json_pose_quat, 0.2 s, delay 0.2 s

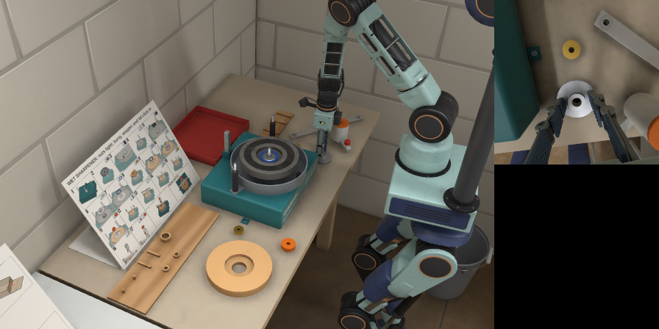R 345 -196 808, 0 0 -100, 0 -100 0, 46. Base. Camera 90 1328 2032, 25 -72 -64, -95 -33 1
{"arm": {"position": [0.345, -0.196, 0.808], "rotation": [0.002, 1.000, 0.000, 0.001], "gripper": 0.046}, "base": [0.000, 0.000, 0.000]}

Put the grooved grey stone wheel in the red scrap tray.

{"arm": {"position": [0.346, -0.193, 0.869], "rotation": [-0.008, 0.999, -0.053, 0.003], "gripper": 0.061}}
